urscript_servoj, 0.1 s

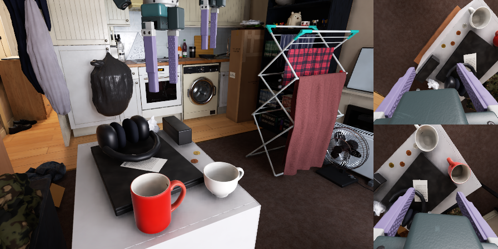R joints -6 52 -13 126 48 -98 36, 219 -271 1131, 0 0 -100, 0 -100 0, 80. L joints 66 8 -86 107 68 -97 96, 241 -15 1196, 0 0 -100, 0 -100 0, 80. Torso joints 880. Camera 425 -673 1214, -34 86 -37, 93 36 -1
servoj([-0.1124, 0.9120, -0.2262, 2.2051, 0.8431, -1.7029, 0.6227]) # right
rq_move(0) # right
servoj([1.1600, 0.1416, -1.4975, 1.8612, 1.1837, -1.6948, 1.6803]) # left
rq_move(0) # left
set_torso([0.880])

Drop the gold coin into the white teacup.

servoj([-0.1121, 0.9155, -0.2200, 2.2138, 0.8500, -1.7099, 0.6265]) # right
servoj([1.1659, 0.1416, -1.4939, 1.8671, 1.1897, -1.6994, 1.6849]) # left
set_torso([0.856])
